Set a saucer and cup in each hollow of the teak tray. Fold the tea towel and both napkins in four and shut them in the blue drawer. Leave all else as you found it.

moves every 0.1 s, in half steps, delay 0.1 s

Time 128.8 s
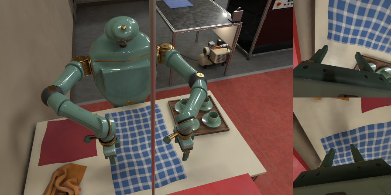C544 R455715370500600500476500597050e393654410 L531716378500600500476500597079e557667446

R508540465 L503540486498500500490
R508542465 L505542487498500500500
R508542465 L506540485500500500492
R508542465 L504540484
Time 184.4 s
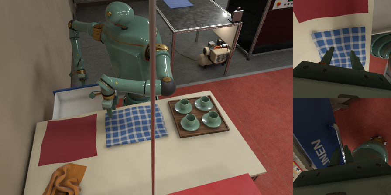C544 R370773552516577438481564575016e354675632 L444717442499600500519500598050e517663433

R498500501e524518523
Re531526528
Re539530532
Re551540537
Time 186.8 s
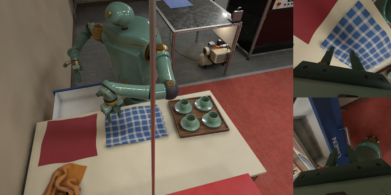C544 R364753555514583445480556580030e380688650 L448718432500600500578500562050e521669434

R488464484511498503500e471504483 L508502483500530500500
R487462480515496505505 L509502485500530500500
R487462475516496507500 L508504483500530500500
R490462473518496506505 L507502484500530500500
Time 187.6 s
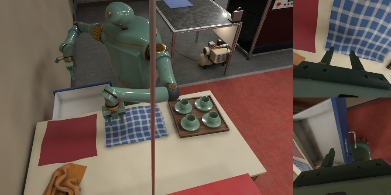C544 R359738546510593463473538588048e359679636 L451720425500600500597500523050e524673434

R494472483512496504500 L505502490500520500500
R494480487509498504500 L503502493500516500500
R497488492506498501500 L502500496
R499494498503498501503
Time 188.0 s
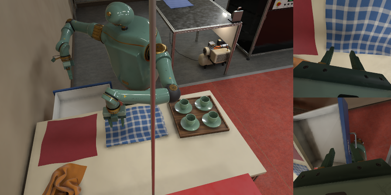C544 R357731541507596474469526591048e350671627 L452721422500600500600500505050e524675434

hold
R501500502
hold
hold
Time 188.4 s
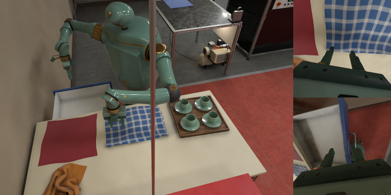C544 R356731541507597476468525591051e349670626 L452721422500600500600500504050e524675434

R509496485501498502500
R518490468502494503500
R526484451505488504500 L502500499
R534480441505486504500
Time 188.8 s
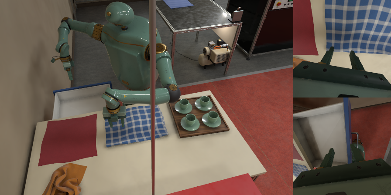C544 R359729536506597477465523591051e346666621 L452721422500600500600500504050e524675434

R538480436505486504500
R541480437505484504500
R546480438503482505500e484458402
R551482442500480504500e494464407
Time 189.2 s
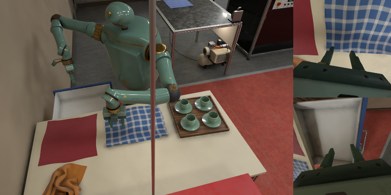C544 R366726525505598482455518587051e339652600 L452721422500600500600500504050e524675434

R557482448499478503500e500470413
R559482451499476503500
R560484453498476504500
R562484452498476504500
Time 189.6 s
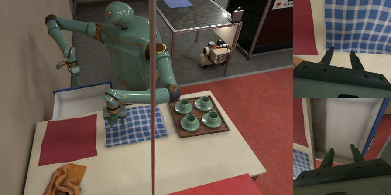C544 R379722512504599483439515578051e339645580 L452721422500600500600500504050e524675434

R557484455498478504500
R549486462498480501500e517490440
R540490470498484501500e512496455
R530492479498488501500
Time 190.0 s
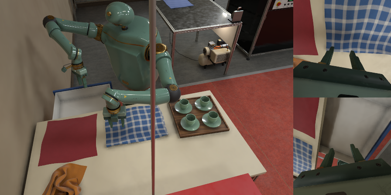C544 R389719504504598483429514569051e343640564 L452721422500600500600500504050e524675434

R515494490
hold
hold
hold
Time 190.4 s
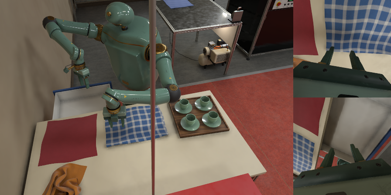C544 R393718501504598483425514565051e345639560 L452721422500600500600500504050e524675434

hold
hold
R500500504501502497500
R501500509504506495500
R500500512505510492500e497496511
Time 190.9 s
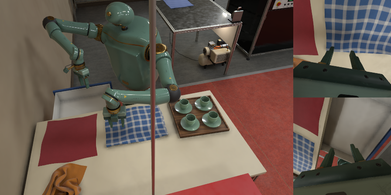C544 R393718501505598483426515566051e344639560 L452721422500600500600500504050e524675434

R501502516505514490500e498492515
R501502521508516486500e495494522
R502500522508518483500e494496525
R502498522511524479500e494498528
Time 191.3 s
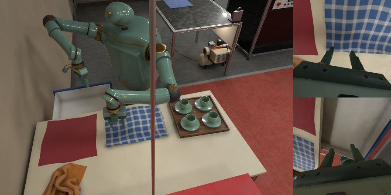C544 R393719505512598487435518574051e344638563 L452721422500600500600500504050e524675434

R506496525510528475500e496496531
R506494525509532473500e495494538
R508490521510534470500e493496542
R511486517509540466500e496496543
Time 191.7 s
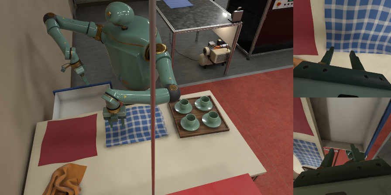C544 R394718509526596490453521586051e343637570 L452721422500600500600500504050e524675434

R510482513510544463500e495500545
R507476507509548461500e496504550
R504472500509554457500e496506554
R502468492506558454500e497510556
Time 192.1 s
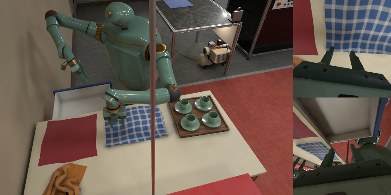C544 R396714512549585483495522597051e342637580 L452721422500600500600500504050e524675434

R494462483507562451500e498510558
R484460477506566449500e501514558
R471460473506568445500e501522558
R459460472505572443500e504522563
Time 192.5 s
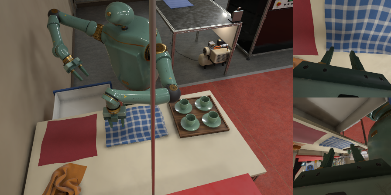C544 R394706508564565460547509588051e341640592 L452721422500600500600500504050e524675434

R445460468508576441500e504530563
R433468471509578438500e506536562
R418478478509578435500e508540559
R409492486512578432500e510542557
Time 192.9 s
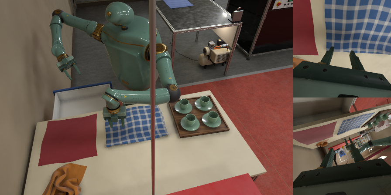C544 R381698501556541428583473549051e342646605 L452721422500600500600500504050e524675434

R402506495516578427500e511548552
R401526503518580423500e513556548
R402542514521580416500
R409560524523578408500
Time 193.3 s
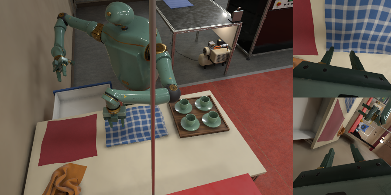C544 R363700500530529409572431501051e344655616 L452721422500600500600500504050e524675434

R419572525522578395500
R438576515521574386500
R466570495515564384500
R498552471509552390500
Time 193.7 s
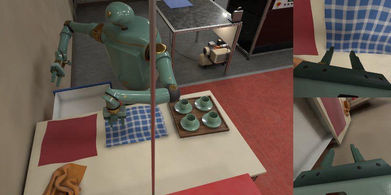C544 R345717503499537407482409464051e348673624 L452721422500600500600500504050e524675434

R526542451508540396500e509610457
R549528434510528402500e499590434
R575514423512516405500e495576416
R599502417518508411500e493564401
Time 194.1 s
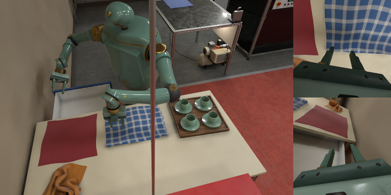C544 R352725491507544410416453471051e350697616 L452721422500600500600500504050e524675434

R618488417523498420500e490548389
R633476422528490428500e489530380
R642468433534486437500e492512373
R647460449537482449500e493496372
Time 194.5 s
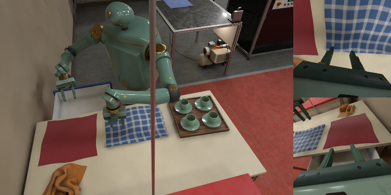C544 R379722474536548420407513466051e348708592 L452721422500600500600500504050e524675434

R646458466541478463500e496480373
R641460481545476474500
R629462495547478485500
R617468510546482495500
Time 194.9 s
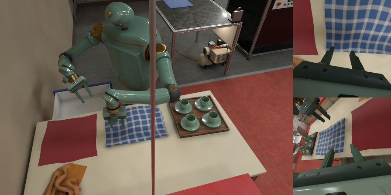C544 R410714468560558445420547462051e348705564 L452721422500600500600500504050e524675434

R603474518544484506500
R586482524542486514500
R570488529539490521500
R553492533536496527500e530426427
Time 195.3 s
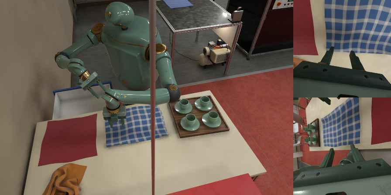C544 R431709472560576474420553470051e352691542 L452721422500600500600500504050e524675434

R538496531531500530500e534430437
R526498526527502532500e534430446
R515500524523506533500e535432454
R505500520517508534500e533436463
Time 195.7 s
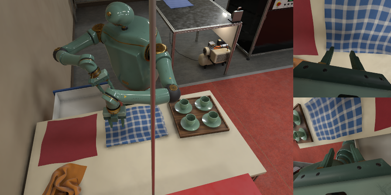C544 R438709478540591492410538481051e359675528 L452721422500600500600500504050e524675434

R499498517514508534500e533442470
R494498513510510531500e532448475
R492498510508510528500e528454480
R493498507506508525500e525460484
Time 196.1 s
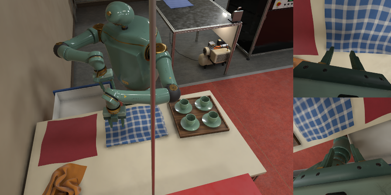C544 R438709482516599498402516490051e366663521 L452721422500600500600500504050e524675435

R492496505503508520500e521466489
R493494504501506516500e516476492
R495496503500504512500e512488493
R497498502500504507500
